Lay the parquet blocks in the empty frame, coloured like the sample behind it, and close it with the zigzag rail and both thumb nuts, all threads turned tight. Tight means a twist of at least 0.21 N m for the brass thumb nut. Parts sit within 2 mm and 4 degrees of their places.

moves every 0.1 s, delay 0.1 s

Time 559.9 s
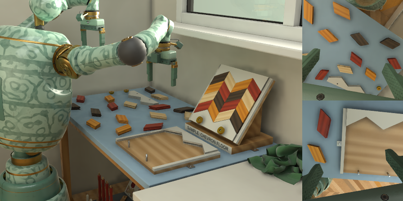C516 R508596639500600500575500434110e484552571 L434573701499600500425500566110e382527751

hold
B500498498
B498494491
R500500499 L500500499 B496488482
B495481473
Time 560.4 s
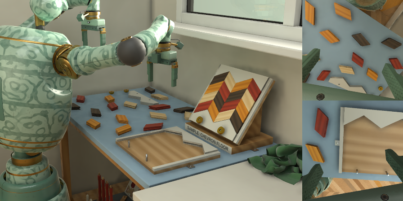C516 R509596635500600500574500432110e484552569 L436573699499600500426500568110e384527750

B494475465
B492471458
B490467452
B489463446
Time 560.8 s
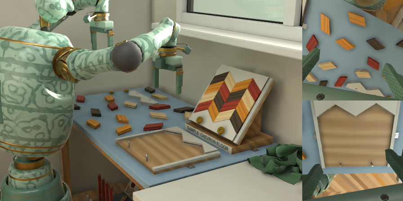C516 R514596604500600500564500423110e479552540 L450573677499600500436500577110e407527733

B488459442
L500499499 B487457438
B486456437
B486456436
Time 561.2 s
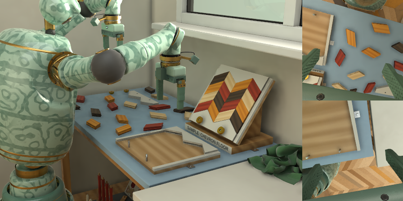C516 R514597565500600500551501414110e471552513 L462573648499600500449499586110e426527715

B487456437
B487458439
B488460442
B489463446
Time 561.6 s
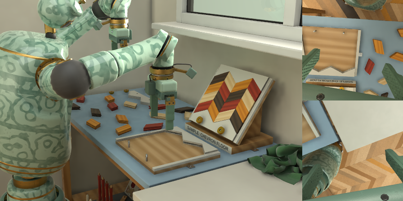C516 R505597521500600501533501406110e453553478 L471573612499600500467499594110e448527684

B490466451
B492471458
B493476466
B495482474
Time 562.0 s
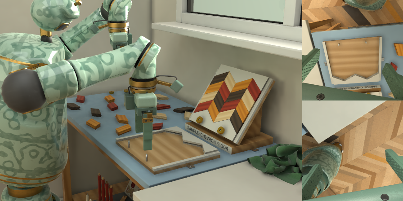C516 R494596490500600501519501402110e435553453 L472573584499600501481499598110e461527658

B497488482
B499494491
hold
hold
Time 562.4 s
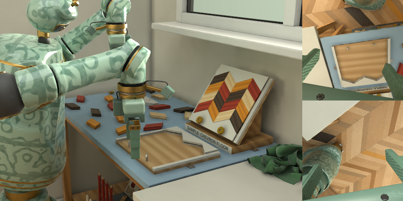C516 R489596480500600501515501401110e427553444 L472573576499600501485499599110e465527647

hold
hold
hold
hold
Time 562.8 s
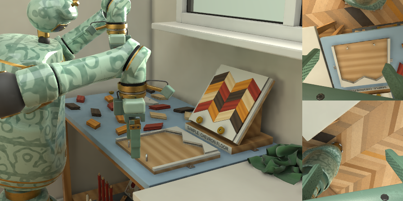C516 R489596480500600500515500401110e427552445 L472573576499600500485499599110e465527647

hold
L501499501
L507497505499501500500
L517494513496502499500
L529492524494502498500
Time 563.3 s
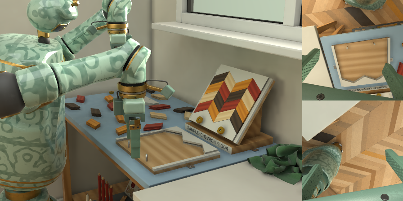C516 R489596480500600500515500401110e427552445 L473573577499600500486500599110e465527648

L539492536493502498500
L547493548493503497500
L552497563494502496500
L552504578495501495500
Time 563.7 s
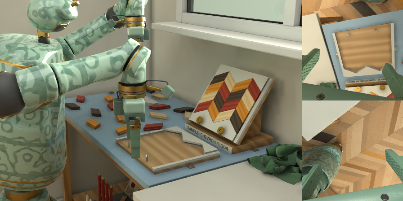C516 R489596481500600501515501401110e427553445 L490569592502599489490511599110e465534664

L548512593497500495500
L540521606499499496500e479538554
L528528614502498497500e473539551
L513534618505498499500e465534547
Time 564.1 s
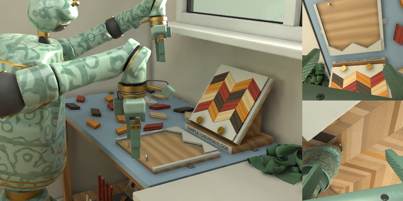C516 R489596481500600501515501401110e427553445 L510575632508598483491517598110e458549688

L498536615507498501500e460528541
L484535608507497503500e460525534
L475532595507497504500e462521527
L471527581507498505500e467516520
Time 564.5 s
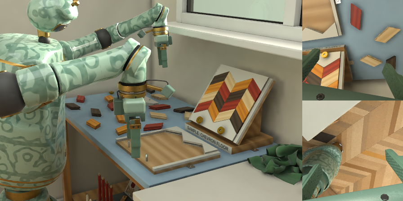C516 R489596481500600501515501401110e427552445 L510590681507599491488510599110e442563706

L471520563507499505500
L476514543505499503500
L486507523503500502500
L495502509
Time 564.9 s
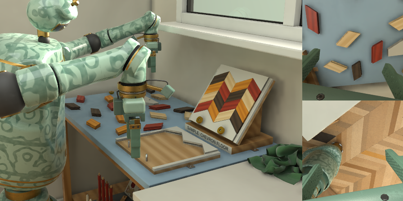C516 R489596481500600500515500401110e427552444 L498600710501600499485502599110e429568713

hold
hold
hold
hold
hold
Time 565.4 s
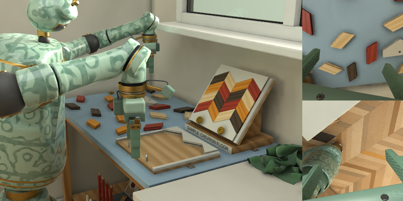C516 R489596481500600500515500401110e427552445 L496600712500600500486500599110e428568713

L499499499
hold
hold
hold
R508504511 L493509508500504500460
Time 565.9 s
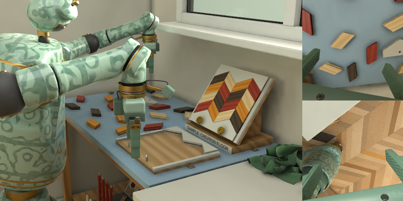C516 R489596481500600500515500401110e427552445 L496600712500600500486500599110e428568713

R515509521e522492506 L487519516500509500460
R518511526e522475512 L485523520500511500460
R521511529e527469517 L481526524500514500500
R523513531 L476531528500517500500
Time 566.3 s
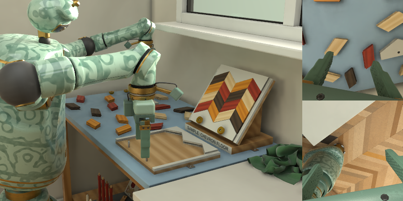C516 R495600490499600500515500401110e434548447 L491608718500600500500500600066e422572715

R516510523 L475535530500517500500
R507504510 L475536531500518500500
L475534530501518499500
L474534529501518499500
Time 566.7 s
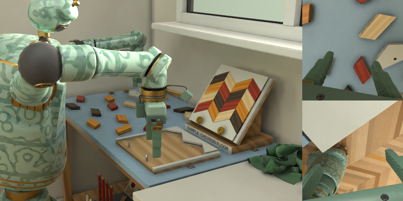C516 R501604497500600500515500401110e444539454 L480624732500600499527501596066e411576717

L475534530500519500500
L476535531500519500500
L479530527501517500500
L482523520501515500500
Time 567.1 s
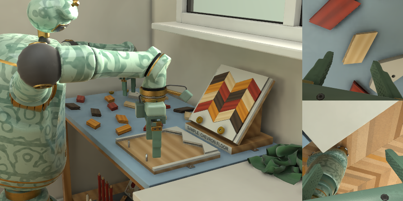C516 R501604497500600501515501401110e444540453 L469640745500600499552501585066e403576718

L489513511501510500500
L496504504
hold
hold
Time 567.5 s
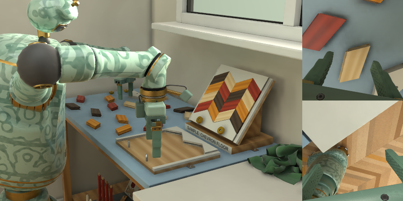C516 R501604497500600501515501401110e444540453 L465644749500600500562500579066e401576718

L510508496500501499500
L518516493499502499500
L514515494500502500500
L506511496
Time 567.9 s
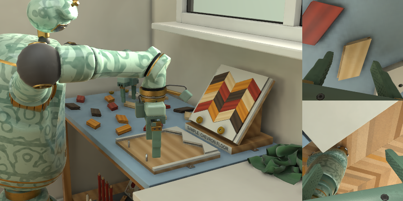C516 R501604497500600501515501401110e444540453 L470649747500600500563500577066e404579718

L501511498500500500500
L501513499
L501509499
L500504499
